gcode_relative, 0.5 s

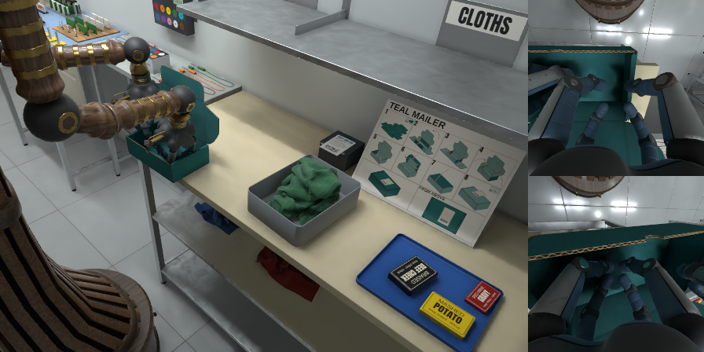R 481 -70 886, 4 37 -93, 69 66 30, 19, tips 0 -19 178, 20 0 179, 0 20 179, -20 0 179. L 478 47 951, 4 3 -100, -74 67 -1, 50, tips 0 34 176, 35 0 178, 0 -35 179, -35 1 178. Base. Camera -185 -1101 1733, 59 53 -61, 69 -72 4

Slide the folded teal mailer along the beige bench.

T1 G91 G1 X19.1 Y-41.4 Z-0.2 A0.0 B0.0 C0.0 S32.1
T1 M100 (thumb) 0.0 -1.0 0.1
T2 G91 G1 X21.3 Y-41.4 Z1.4 A0.0 B-0.5 C-0.8 S47.4
T2 M100 (thumb) 0.0 -4.6 2.0
